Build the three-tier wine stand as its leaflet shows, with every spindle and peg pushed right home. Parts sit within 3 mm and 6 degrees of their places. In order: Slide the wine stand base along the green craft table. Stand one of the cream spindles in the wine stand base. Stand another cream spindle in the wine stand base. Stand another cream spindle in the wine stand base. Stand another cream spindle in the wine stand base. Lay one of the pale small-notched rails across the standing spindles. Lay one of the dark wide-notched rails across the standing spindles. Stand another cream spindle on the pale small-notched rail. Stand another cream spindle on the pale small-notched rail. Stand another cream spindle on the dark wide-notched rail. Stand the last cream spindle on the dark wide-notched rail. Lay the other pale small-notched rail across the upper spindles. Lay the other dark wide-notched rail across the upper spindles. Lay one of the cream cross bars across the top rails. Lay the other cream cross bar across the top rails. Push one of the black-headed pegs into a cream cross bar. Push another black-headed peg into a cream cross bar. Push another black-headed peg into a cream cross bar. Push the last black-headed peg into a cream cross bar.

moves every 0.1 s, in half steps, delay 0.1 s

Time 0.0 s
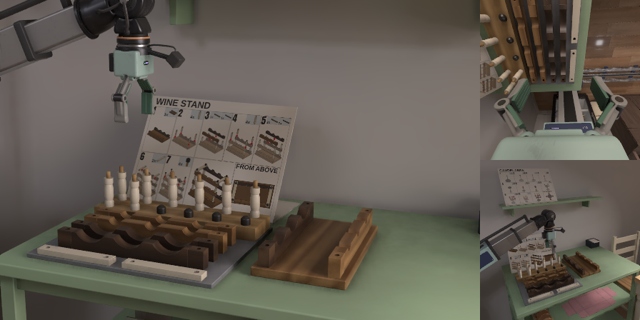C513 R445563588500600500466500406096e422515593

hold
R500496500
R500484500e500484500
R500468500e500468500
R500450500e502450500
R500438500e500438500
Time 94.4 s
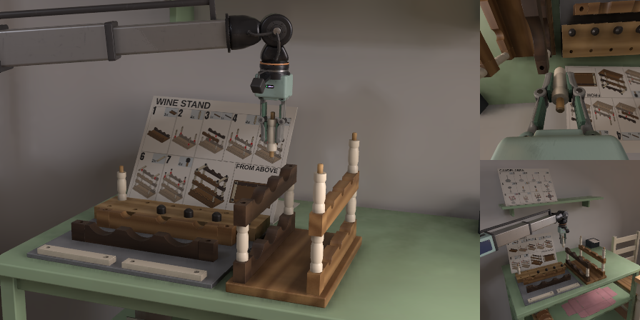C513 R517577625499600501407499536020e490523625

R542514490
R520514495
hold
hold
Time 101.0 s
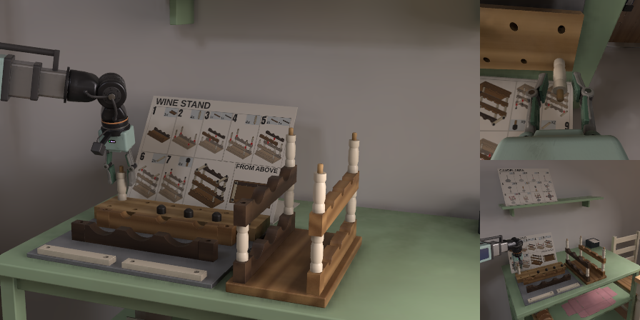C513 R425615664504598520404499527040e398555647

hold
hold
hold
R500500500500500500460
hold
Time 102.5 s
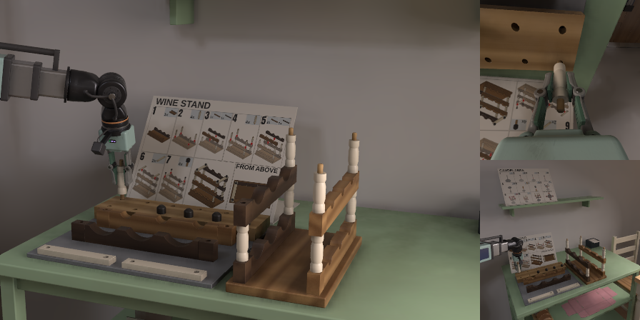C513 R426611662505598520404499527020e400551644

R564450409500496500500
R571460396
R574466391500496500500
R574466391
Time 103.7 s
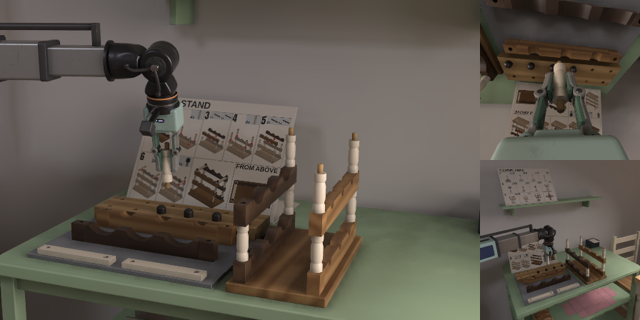C513 R460591611503598521402499521020e433536602

R575466389498496500500
R575468389
R573466388498496500500
R575466389
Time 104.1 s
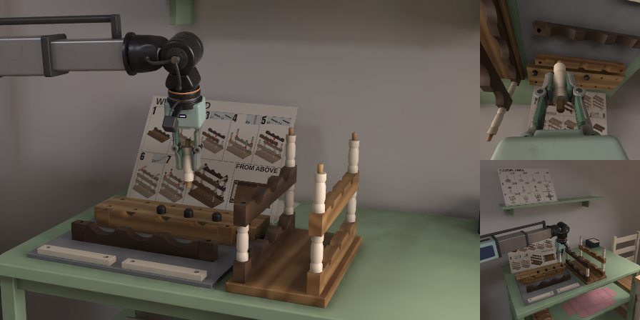C513 R474585590503598521402499519020e450529582

R575466389500496500500
R574468391
R574468391
R569472393500498498500
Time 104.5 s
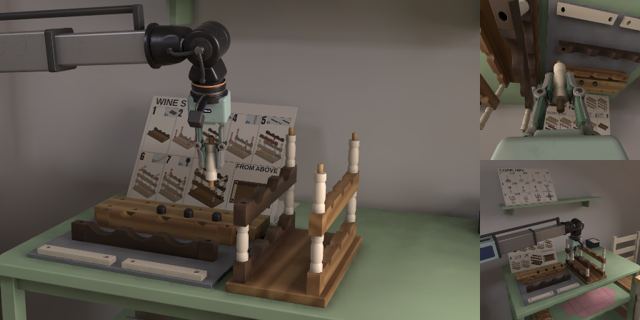C513 R485579573503598521401499517020e460526568

R566478401499496498500
R550498424
R535514449
R517518473500500500500
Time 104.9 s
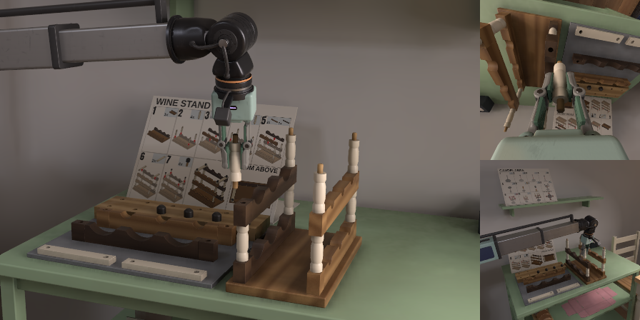C513 R496576556503598521401500515020e471522553

hold
hold
hold
R503508503
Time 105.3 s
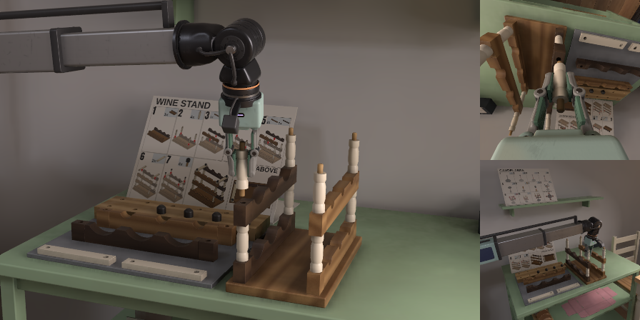C513 R498578552503598521401500515020e473524550

R505516503
R503522503
R502524500
R500524500
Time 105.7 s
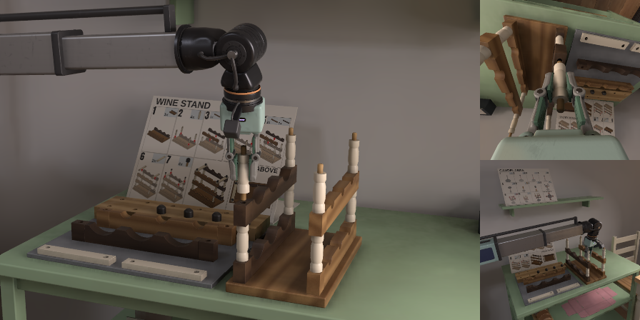C513 R499581553503598521401500515020e474526550

R500524500
R500524500
R500520500
hold
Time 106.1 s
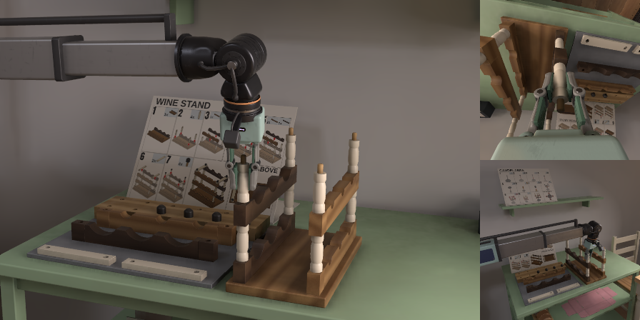C513 R499585553503598521401500515020e474530550

hold
hold
R500500500
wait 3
R500502500500500500516
hold
hold
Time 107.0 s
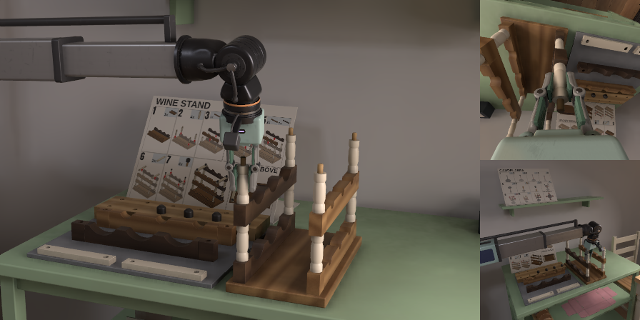C513 R499585553503598521401500515020e474530550

hold
hold
hold
R500492500
R500478500
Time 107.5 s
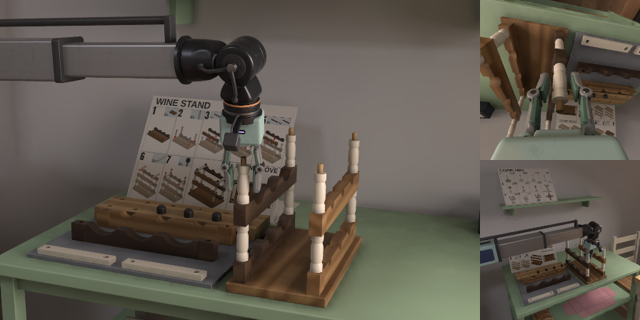C513 R499585553503598521401500515036e474531550

R500454500
R500424500
R494406507500496500500
R479410526498484501500
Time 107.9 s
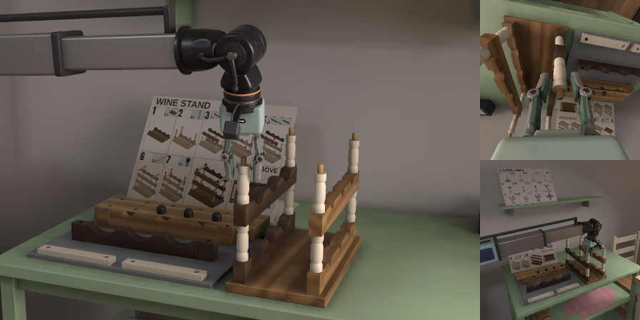C513 R499577553503598521401500515036e474521550

R465434549496470501500
R454478569494460501500
R448516578494456501500
R447544582494456499500
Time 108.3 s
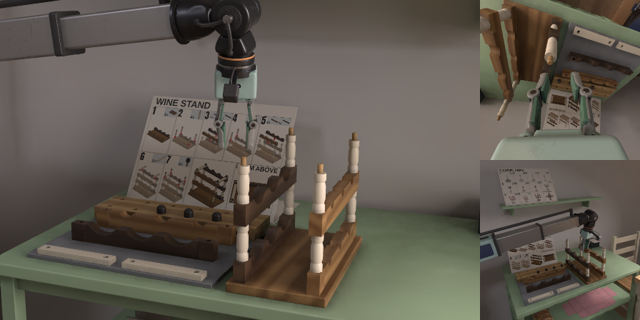C513 R494566559500598519400500501036e471514557

R447556582492456498500
R447558582492454498500
R447560582492454498500
R447562582494454499500
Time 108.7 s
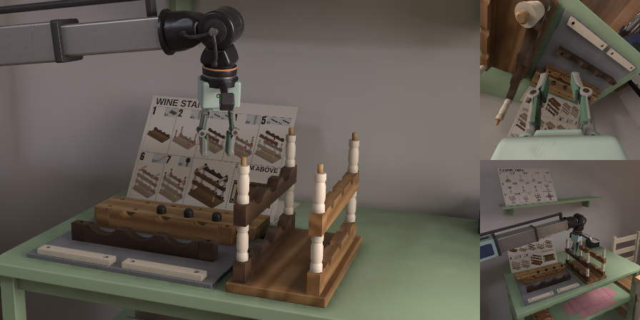C513 R485575573496599514403500475036e463521572

R447562580494456499500
R449560580495456497500
R449560580495456497500
R449562582495454495500
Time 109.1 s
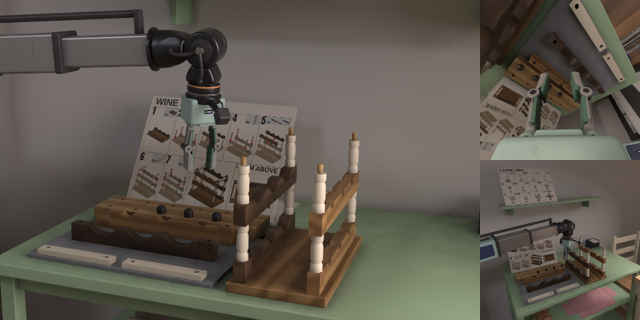C513 R475587589494599509415500447036e453532591

R447562582495454495500
R447562582495456495500
R447560580495456495500
R449560582495456495500
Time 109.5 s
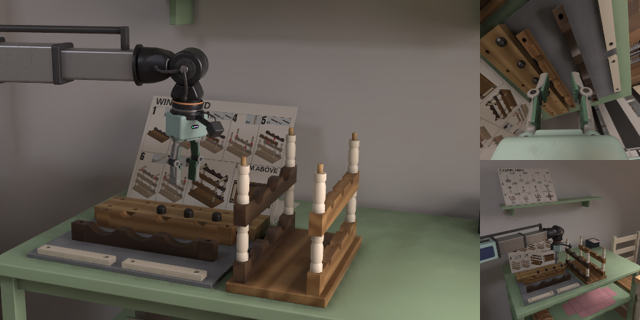C513 R467596601496600504430500429036e445539602

R449562580497456495500
R452564577497458495500
R460564564497462495500
R471560544499472496500
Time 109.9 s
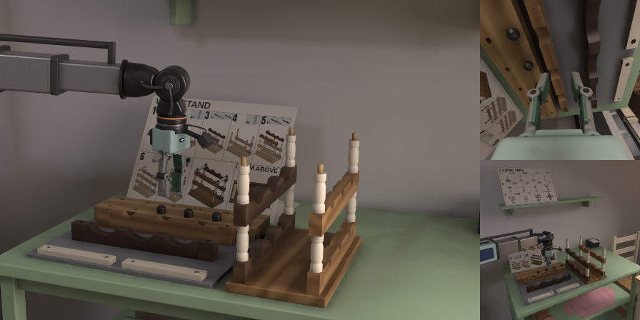C513 R459607615498600501451500413036e435548616

R483548527500482498500
hold
R497512505500496500500
hold
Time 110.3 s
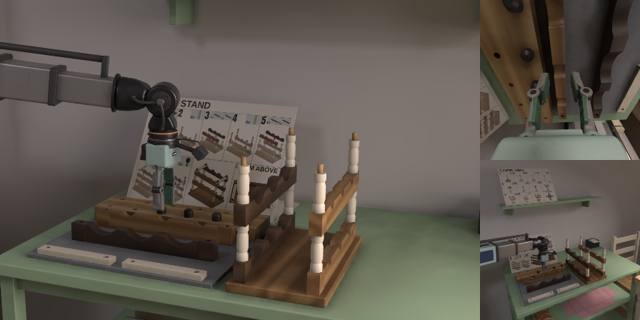C513 R455616621499600500463500407036e431556621

hold
hold
R502516499
R502534499500500498500
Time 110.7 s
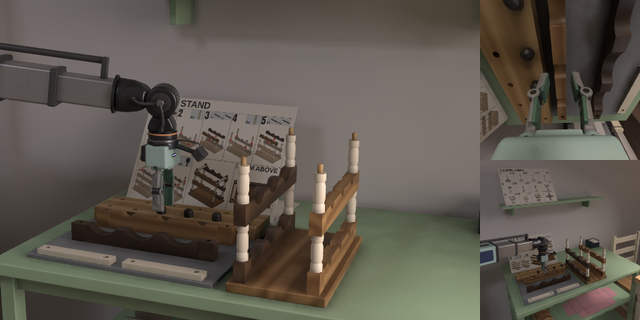C513 R455616621499600500463500407036e430556622

R502554499
R502564500
R500560500
R500550500
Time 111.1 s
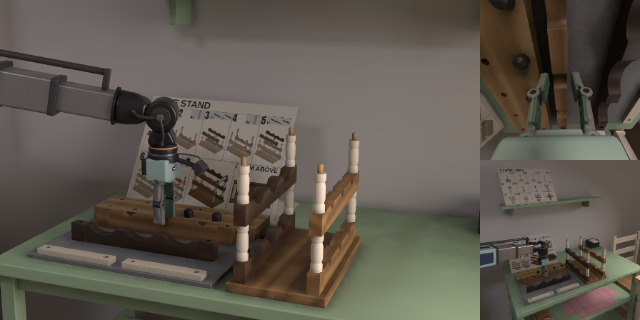C513 R455625621500600500463500407036e430562621

R500530500
hold
hold
hold
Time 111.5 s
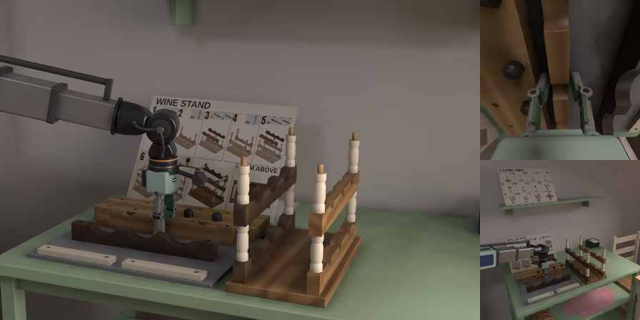C513 R455630621500600500463500407036e431568621

R500500500500500500464
hold
hold
hold
R500498500
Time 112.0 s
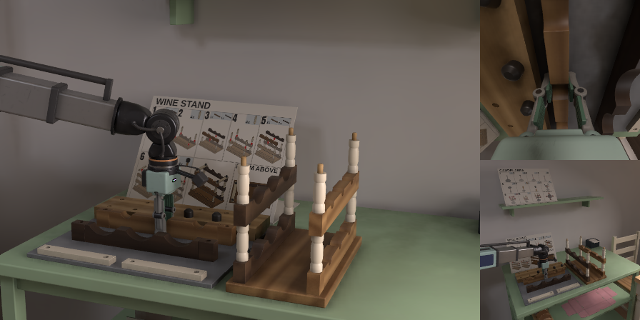C513 R455630621500600500463500407023e431568621

R500482500
R500460500500498500500
R502426500500492500500
R502398499500484500500
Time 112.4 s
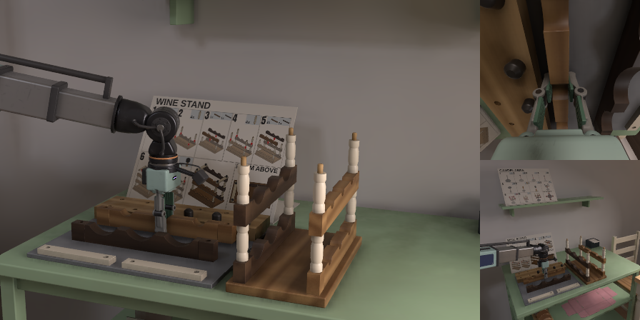C513 R455628621500600500464500407024e431566621

R509378496500480500500
R512370493500476500500
R521368491500474500500
R528368486500472500500
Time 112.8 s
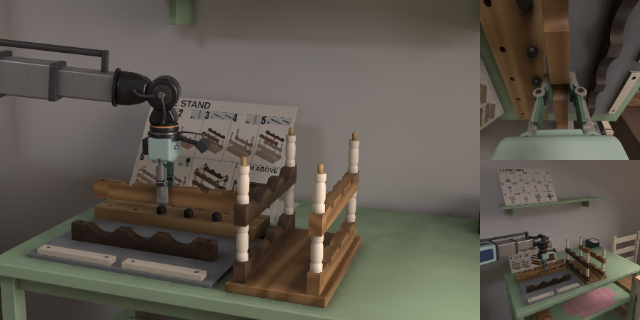C513 R456609621500600500474500404024e431550621

R538370480500470500500
R545372476500468500500
R557380471500466500500
R568388465500462500500
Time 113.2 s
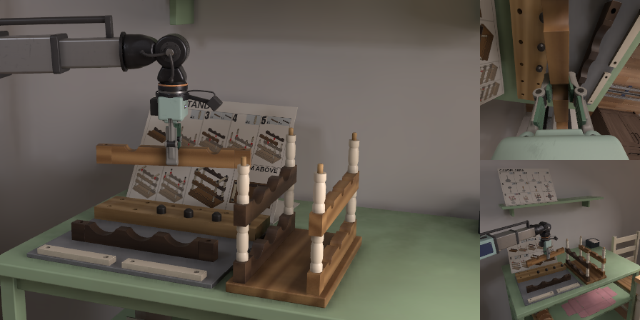C513 R462586618500600500491500400024e437531618

R582400458500458500500
R592412453500456500500
R599428448500456500500
R606442448500454500500
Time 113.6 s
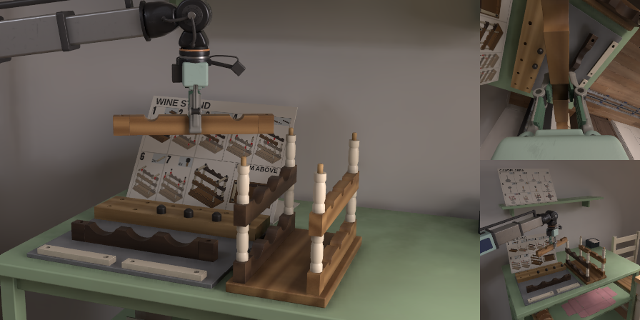C513 R477567610500600501519501402024e455512610

R608458446498454500500
R610468445498452500500
R610476445498454500500
R610482445500454500500
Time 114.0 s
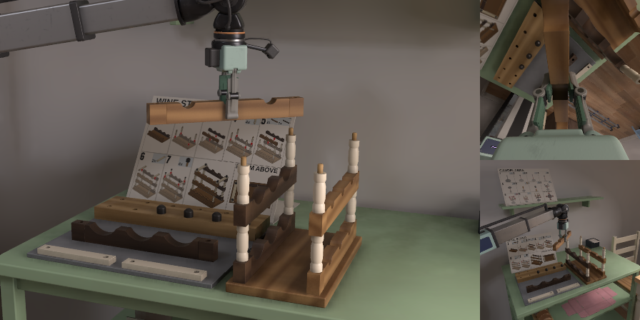C513 R493560602500600500542500409024e469507604

R610486445500454498500
R611488443500452498500
R613488443500452498500
R612488445500454500500
